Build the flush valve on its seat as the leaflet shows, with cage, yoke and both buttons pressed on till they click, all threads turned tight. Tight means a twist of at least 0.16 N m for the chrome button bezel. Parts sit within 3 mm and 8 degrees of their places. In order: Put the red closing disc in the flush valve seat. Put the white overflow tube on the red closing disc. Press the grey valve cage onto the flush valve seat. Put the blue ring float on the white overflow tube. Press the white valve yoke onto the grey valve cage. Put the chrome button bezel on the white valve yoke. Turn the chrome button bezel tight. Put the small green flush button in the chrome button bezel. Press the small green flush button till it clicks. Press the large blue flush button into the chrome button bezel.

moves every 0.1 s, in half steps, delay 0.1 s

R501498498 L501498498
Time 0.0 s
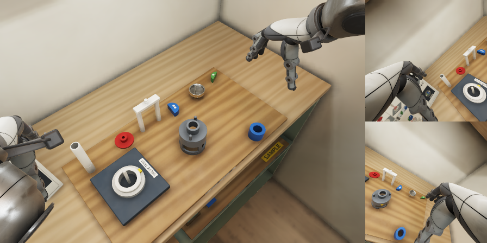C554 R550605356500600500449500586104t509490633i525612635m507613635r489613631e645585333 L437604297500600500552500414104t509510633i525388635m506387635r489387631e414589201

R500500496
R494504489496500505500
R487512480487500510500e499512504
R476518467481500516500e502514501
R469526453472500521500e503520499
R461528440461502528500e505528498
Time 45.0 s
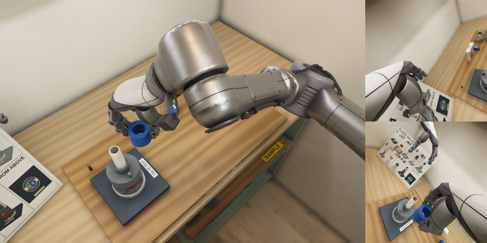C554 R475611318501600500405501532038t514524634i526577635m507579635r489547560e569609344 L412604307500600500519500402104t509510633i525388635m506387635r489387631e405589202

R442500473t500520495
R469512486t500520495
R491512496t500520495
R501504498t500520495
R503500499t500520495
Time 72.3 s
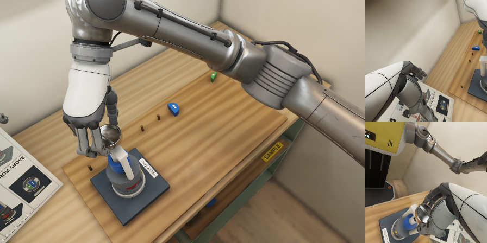C554 R464607314500600500473500404050t513516634i526582635m507582635r489543571e547591336 L411604307500600500519500402104t509510633i525388635m506387635r489387631e405589202

R504498500500534500500i500501500m500501500r500500498
R503498499500544500500m500499500
R503498499499554502500
R503498499499564502500i500499500r500501499
R503498499499568502500
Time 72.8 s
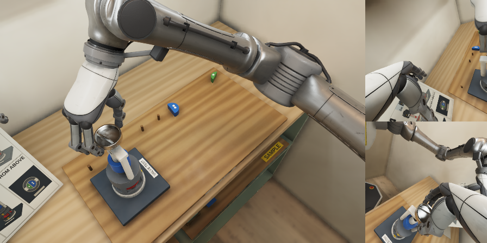C554 R464607314500600500434501425050t513517634i526583635m507583635r489543569e556594341 L412604307500600500519500402104t509510633i525388635m506387635r489387631e405589202

R505500498499570502500
R505498498499570502500
R504498500500570500500
R503498499500570500500
R503498499502570501500
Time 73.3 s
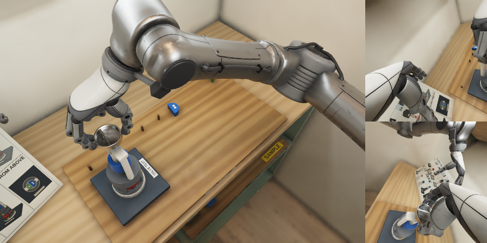C554 R464607314501600500402501480050t513517634i526583635m507584635r489544569e563596344 L412604307500600500519500402104t509510633i525388635m506387635r489387631e405589202

R503500499502570501500
R503500499499568502500t501502500
R503498499499568502500t501502500
R503498499500570500500t501502500
R503498497501570498500t501502500
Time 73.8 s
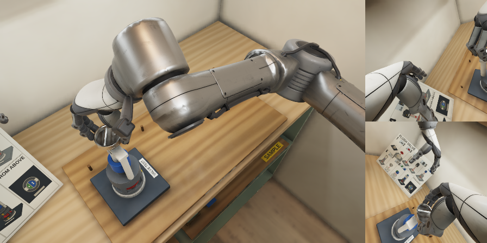C554 R464607314500600499410500544050t513517634i526583635m507583635r489544569e559594343 L412604307500600500519500402104t509510633i525388635m506387635r489387631e405589202

R503498497503568499500t501502500e465450484 Le500502506
R503498497503560499500t501502500e477424489 Le500502504
R504498500501550498500t501502500e483422489
R503498499500536500500t501502500e485436488
R503498499500526500500t501502500e489452489
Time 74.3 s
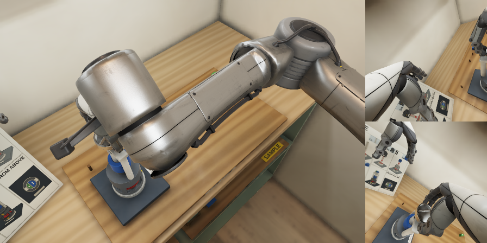C554 R464608314500600500443500582050t513517634i526583635m507583635r489544569e553578339 L412604307500600500519500402104t509510633i525388635m506387635r489387631e405589202

R504498500500514500500t501502500
Rt501502500
Rt501502500
R503498499
Rt501501500
R503498499500502500500m500499500e499488497
R503498499500500500500t500499500i500501500m500501500e506476500
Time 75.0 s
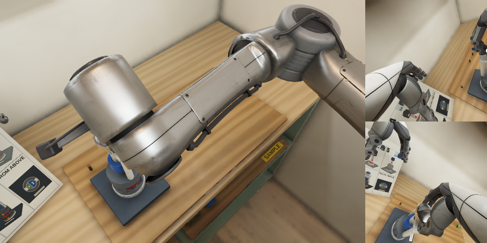C554 R464607314500600500448500586050t513517634i526583635m507583635r489544569e552574339 L412604307500600500519500402104t509510633i525388635m506387635r489387631e405589202

R503496499500486500500e516472504
R503498499500468500500t500499500i500502500m500502500
R504498500500450500500t500499500i500502500
R504496500500434500500t500497500i500503500m500503500e543536528
R504498500499416502500r500500501
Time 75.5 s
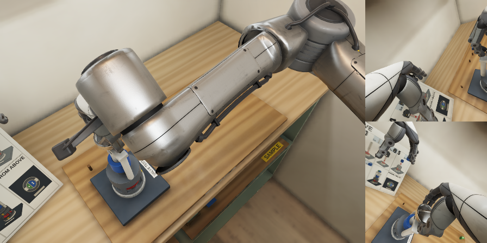C554 R464607314501600500431500573053t513516634i526585635m507585636r489544569e558571341 L412604307500600500519500402104t509510633i525388635m506387635r489387631e405589202

R504500500497402501500i500502500r500499502
R504498500497396501500
R504496501497396501500
R502498501499394502500r500500501
R502498501497394501500
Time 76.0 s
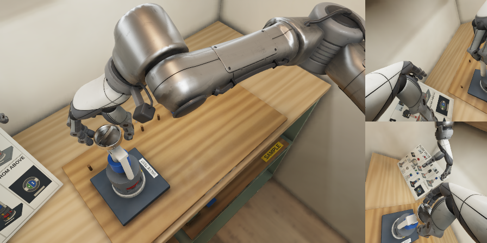C554 R464607314501600501401501483058t513514634i526587635m507588636r489543570e569579347 L412603307500600500519500402104t509510633i525388635m506387635r489387631e405589202

R502498501497396501500
R503496499497396501500
R503496497498408499500
R503496497498424499500t500502500i500498500m500498500
R503498497500442500500t501505500i500495500m500495500
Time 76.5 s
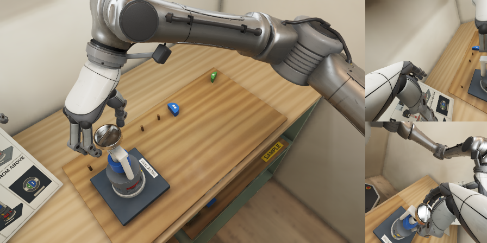C554 R464607314500600500447500415058t512513634i526588635m507588636r489543571e558582342 L411604307500600500519500402104t509510633i525388635m506387635r489387631e405589202

R505498498501458498500t501509500m500495500
R505498498501478498500t501505500i500495500m500495500
R503498497501496498500t500499500i500495500m500499500
R503498499501510498500t500501500i499500500
R504498500500522500500t500503500m500499500r500500499
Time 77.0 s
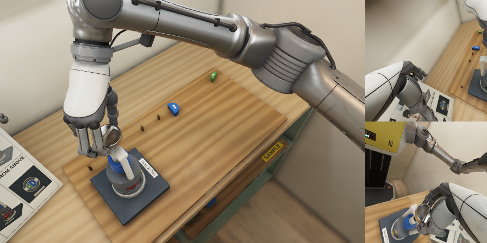C554 R464607314500600500476500403049t513517634i526582635m507583636r489543571e550582338 L412604307500600500519500402104t509510633i525388635m506387635r489387631e405589202

R504498500500534500500i500501500r500500498
R504500500500544500500t500504499m500498499
R503500499499554502500i500499500r500500498
R503498499499564502500e553498525
R504498500499570502500
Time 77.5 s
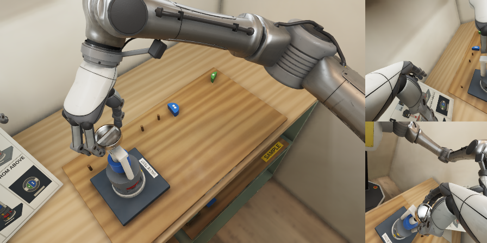C554 R464607314501600500445501417050t513517634i526583635m507583635r489543569e558583342 L412604307500600500519500402104t509510633i525388635m506387635r489387631e405589202

R505498498499570502500
R503498497499570502500
R503498499501570503500
R503498499502570501500
R503498499500570500500
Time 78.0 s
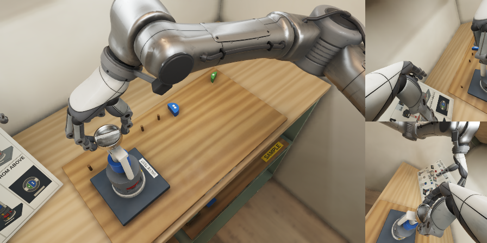C554 R464608314500600500405500467050t513517634i525583635m507583635r489543568e569579347 L412603307500600500519500402104t509510633i525388635m506387635r489387631e405589202

R503498499499570502500
R503498499501570503500
R503498499502570501500
R503498499503570499500
R503498499503570499500
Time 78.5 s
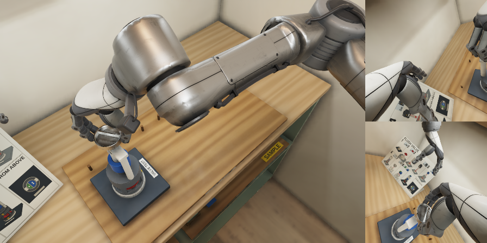C554 R464608314500600499405500532049t513517634i525583635m507583635r489543568e567575346 L412604307500600500519500402104t509510633i525388635m506387635r489387631e405589202

R503498499500568500500
R503498499500560500500e458480477
R503498499503550499500
R503498497503540499500
R503498497501528498500
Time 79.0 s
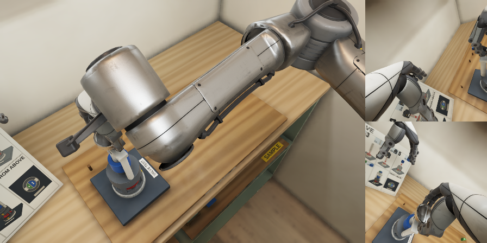C554 R464607314500600499438500578049t513517634i525583635m507583635r489543568e557569340 L412603307500600500519500402104t509510633i525388635m506387635r489387631e405589202

R503498499501514498500
hold
hold
R504498500500502500500t500502500m500499500
R504498500500500500500t500501500
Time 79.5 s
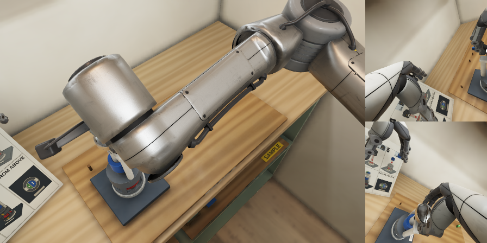C554 R464607314500600500448500586049t513517634i526583635m507583635r489543568e554569338 L412604307500600500519500402104t509510633i525388635m506387635r489387631e405589202

R503498499500486500500t500499500i500501500m500501500
R504498500500468500500
R504498500500450500500t500499500i500502500m500501500
R503498499500434500500t500499500m500501500
R503498499499416502500t500497500i500503500m500502500e554522528
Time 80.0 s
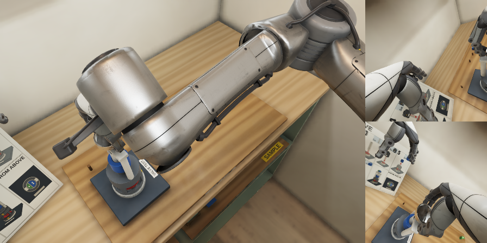C554 R464607314501600500431500573052t513516634i525584635m507584635r489543568e558570341 L412604307500600500519500402104t509510633i525388635m506387635r489387631e405589202

R504498500499402502500t500498500i500503500m500503500r500500501
R506498500497396501500r500500502
R504498501497396501500
R502498501497394501500r500500502
R502498501497394501500
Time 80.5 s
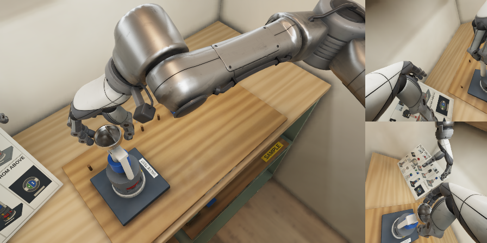C554 R464608314501600501401501483057t513514634i525588635m507587635r489543570e570577347 L412603307500600500519500402104t509510633i525388635m506387635r489387631e405589202

R501496498497394501500
R503496497497396501500
R503498497498408499500
R503498497498424499500t500502500i500498500m500498500
R503496497498442499500t501505500i500495500m500495500
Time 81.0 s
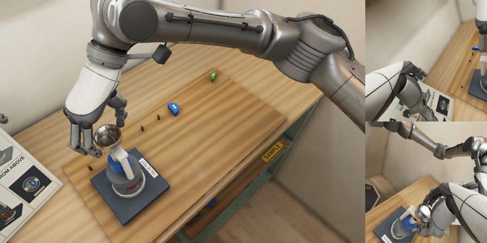C554 R464608314499600501453500412057t513514634i525588635m507587635r489543571e555581341 L411604307500600500519500402104t509510633i525388635m506387635r489387631e405589202

R503498497501460498500
R503498497501480498500t501504500i500495500m500495500
R503498497501496498500t500499500i500495500m499500500
R504498500501510498500i500499500m499500500
R504498500500520500500t500502500m500499500r500500499
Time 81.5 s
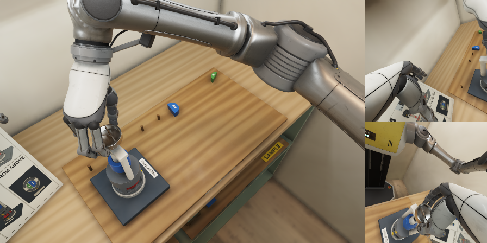C554 R464608314500600500475500403050t513516634i526582636m507583635r489543571e551580338 L412604307500600500519500402104t509510633i525388635m506387635r489387631e405589202

R504498500500532500500r500500498
R504498500500544500500t500503500i500499500
R504498500500556500500t500503500e544496524
R503498499499566502500r500501499
R504498500499570502500
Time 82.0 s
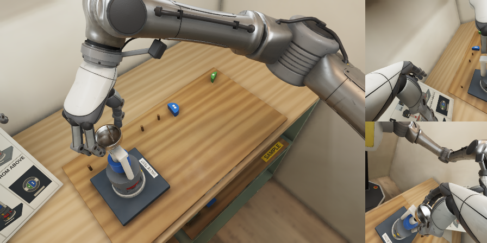C554 R464607314501600500445501417050t513517634i526583636m507583636r489543569e558580342 L412604307500600500519500402104t509510633i525388635m506387635r489387631e405589202

R504498500499570502500
R503498499501570503500
R503498499501570503500m500497499
R503498499499570502500
R503498497499570502500
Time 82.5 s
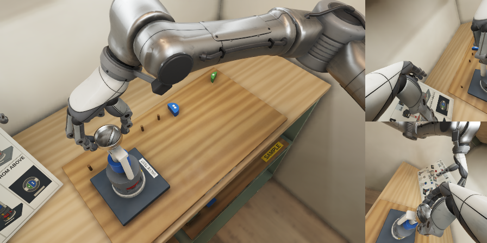C554 R464608314501600500405501467050t513517634i526583636m507583636r489544569e570576347 L412604307500600500519500402104t509510633i525388635m506387635r489387631e404589202

R503498499502570501500m500498500
R503498499502570501500e486480492
R503498497502570501500
R503498499502570501500
R503498499500570500500
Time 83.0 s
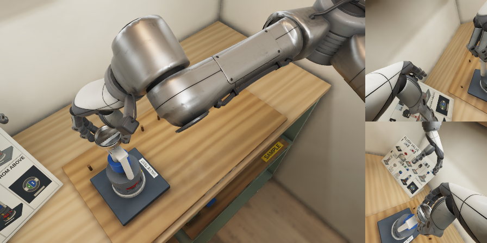C554 R464608314500600500408500538050t513517634i526583636m507583636r489544569e566570345 L412604307500600500519500402104t509510633i525388635m506387635r489387631e405589202

R503498499500568500500
R503498497503560499500
R503498499503550499500e460480476
R503498499501538498500
R505498498501526498500
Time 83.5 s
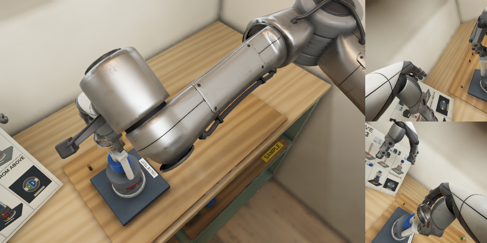C554 R464608314499600500441500581050t513517634i526583636m507583636r489544569e556566339 L412604307500600500519500402104t509510633i525388635m506387635r489387631e405589202

R504498500501514498500
R503498499
hold
hold
Rt501502500
Rt500501500m500499500
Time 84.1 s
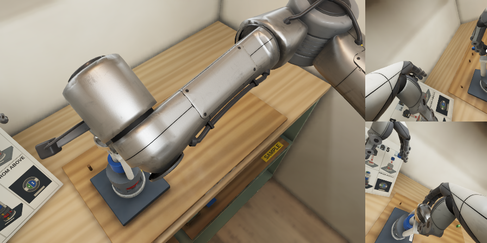C554 R464608314500600500448500586050t513517634i526583636m507583636r489544569e554565338 L412604307500600500519500402104t509510633i525388635m506387635r489387631e405589202

R503498499500486500500t500499500i500501500m500501500
R503498499500470500500
R504498500500450500500t500499500i500502500m500501500
R504498500499434502500t500498500m500501500
R505500498499416502500t499496500i500503500m500503500
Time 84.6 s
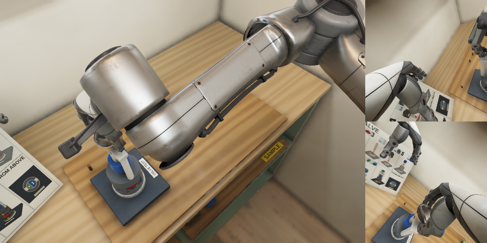C554 R464608314501600500422501563053t513515634i526584636m507584636r489544569e561568342 L412604307500600500519500402104t509510633i525388635m506387635r489387631e405589202

R504498500499402502500t500498500i500503500m500503500e557528529
R504498501497396501500i500503500m500503500
R504498501497394501500r500500501
R503498499497394501500r500499502
R502496501497394501500r500499502
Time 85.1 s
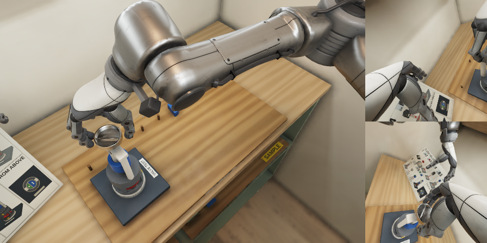C554 R464608314501600501401501483058t512513634i526588636m507588636r489544569e570573347 L412604307500600500519500402104t509510633i525388635m506387635r489387631e405589202

R503496499497394501500
R503498499497396501500r500500501
R503496497498408499500
R503496497498424499500t500502500i500498500m500497500
R503496497498442499500t501505500i500495500m500494500
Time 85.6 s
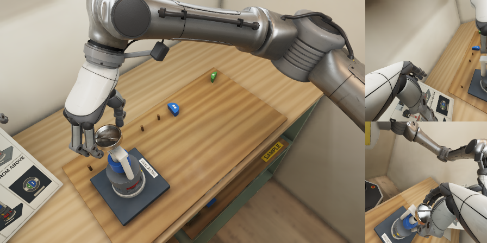C554 R464608314499600500459500409058t513514634i526588636m507588636r489543571e556579341 L411604307500600500519500402104t509510633i525388635m506387635r489387631e405589202

R503498497501460498500t501508500m500494499
R505498498501480498500t501504500i500495500m500494499
R504498500501496498500t500499500i500494500m500499500
R503498499500510500500t500501500i500499500m500499500
R503498499500520500500t500503500r500500499
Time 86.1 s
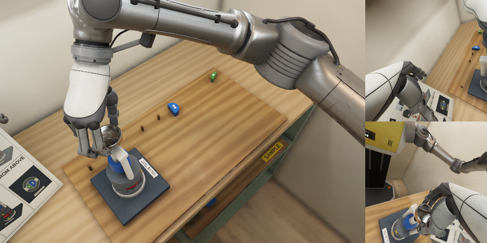C554 R464608314500600500473500404050t513516634i526582636m507583636r489543571e551579339 L412604307500600500519500402104t509510633i525388635m506387635r489387631e405589202

R504498500500532500500m500498499r500500498
R504498500500544500500i499499499
R504498500500556500500r500500498e549496523
R504498500499564502500i500498500
R504498500499570502500
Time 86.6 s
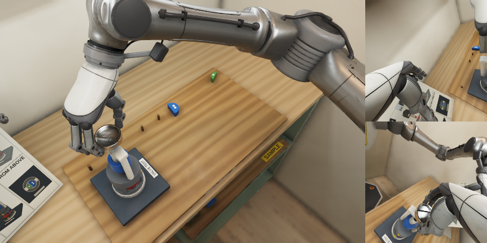C554 R464608314501600500435501424049t513517634i526583635m507583635r489543569e562578344 L412604307500600500519500402104t509510633i525388635m506387635r489387631e405589202

R503498499499570502500
R503498497501570503500
R503498497501570503500
R503498499499570502500
R504498500500570500500
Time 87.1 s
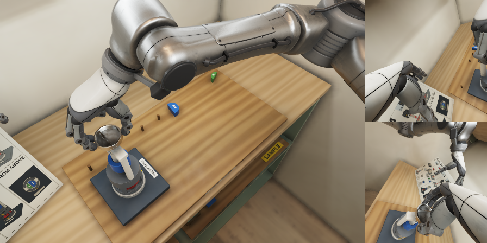C554 R464608314500600500404500473049t513517634i526582636m507583635r489543568e570574347 L412604307500600500519500402104t509510633i525388635m506387635r489387631e405589202

R505498498500570500500
R503498499501572503500e488480493
R503498499502570501500
R503498497502570501500
R503498499502570501500
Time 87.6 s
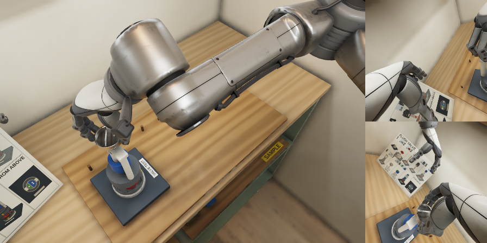C554 R464608314500600499407500537049t513517634i526582636m507583635r489543568e569568345 L412603307500600500519500402104t509510633i525388635m506387635r489387631e405589202

R503498499500568500500
R503498499501560498500e455478474
R503498499503550499500
R504498500503538499500
R504498500501528498500
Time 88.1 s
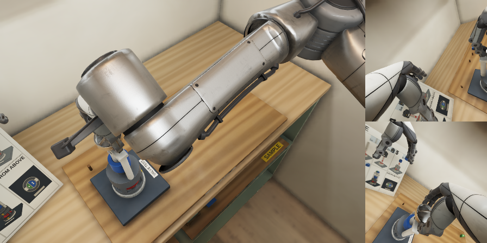C554 R464608314500600500440500580049t513517634i526582636m507583635r489543568e558563340 L412604307500600500519500402104t509510633i525388635m506387635r489387631e405589202

R503498497501516498500
hold
R504498500
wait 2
Rt500501500i500499500m500499500
Rt500499500i500501500m500501500
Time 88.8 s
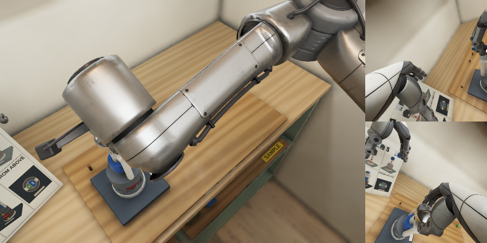C554 R464608314501600500449500586049t513517634i526582636m507583635r489543568e555562338 L412604307500600500519500402104t509510633i525388635m506387635r489387631e405589202

R503498499500486500500
R503498499500468500500t500499500i500501500m500501500
R504498500499450502500t500498500i500501500m500501500
R504498500499434502500t499497500i500504500m500503500e547518527
R504500500500416500500m500503500
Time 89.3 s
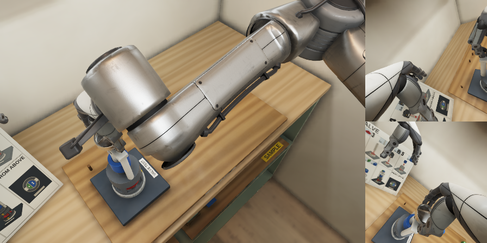C554 R464608314501600500422500563054t513515634i526585636m507585635r489543568e562565342 L412604307500600500519500402104t509510633i525388635m506387635r489387631e405589202

R504498500500402500500t500499500i500504500r500500501
R504498500497396501500r500500502
R504498501497396501500i499501500
R502498501497394501500r500500502
R502496501497394501500
